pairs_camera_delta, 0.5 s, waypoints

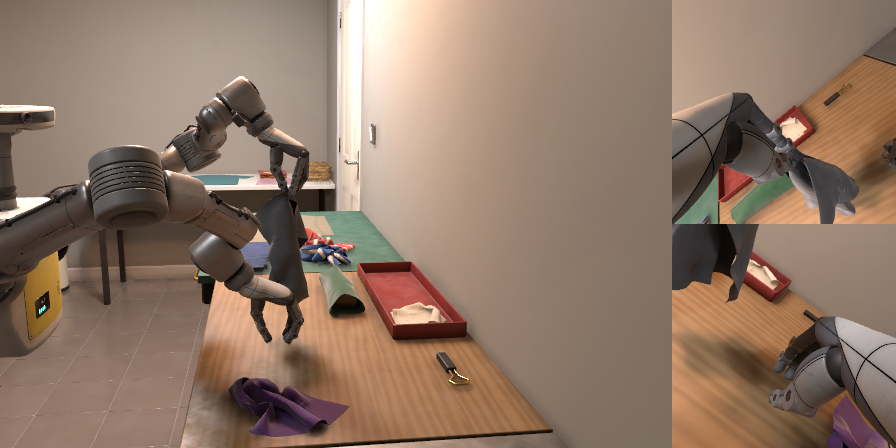R -123 231 1291, 6 95 30, 98 -12 18, 22, tips 15 31 135, 25 70 135, 7 70 135, -11 70 131. L -104 -74 1385, 0 98 21, -100 0 -3, 0, tips 17 -44 134, 26 -55 136, 7 -50 133, -11 -51 131. Base. Camera 571, 1 -98 -21

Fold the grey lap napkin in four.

R: position x=-11 y=-21 z=-17 rotation rx=+4.3 ry=+5.7 rz=+2.3 grip=+12 thumb thumb_x=-1 thumb_y=-6 thumb_z=-1 index index_x=+0 index_y=+6 index_z=+0 middle middle_x=+0 middle_y=+6 middle_z=+0 ring ring_x=+0 ring_y=+6 ring_z=+0 | L: position x=+5 y=+2 z=-3 rotation rx=+0.0 ry=-5.6 rz=-1.3 thumb thumb_x=+4 thumb_y=-30 thumb_z=-15 index index_x=-7 index_y=+21 index_z=-10 middle middle_x=-1 middle_y=+5 middle_z=-3 ring ring_x=+0 ring_y=-1 ring_z=+1 | base forward=+0 left=+0 turn_left=+0.0
